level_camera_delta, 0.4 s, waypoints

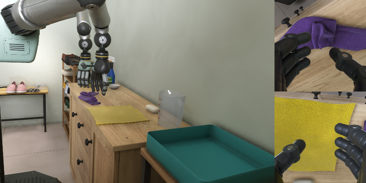R -157 237 1034, -1 100 5, -56 -5 83, 45, tips 0 -32 145, 23 30 147, 0 30 147, -23 30 147. L -286 269 1302, 2 100 7, 17 -7 98, 28, tips 0 23 145, 23 -23 147, 0 -22 146, -23 -23 147. Base. Camera 353, 2 22 98, 100 -7 0

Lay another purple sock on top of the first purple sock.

R500500501500500500501t500500500i500500500m500500500r500500500 L512506606487512503519t500510500i500491500m500491500r500491500 B500500500
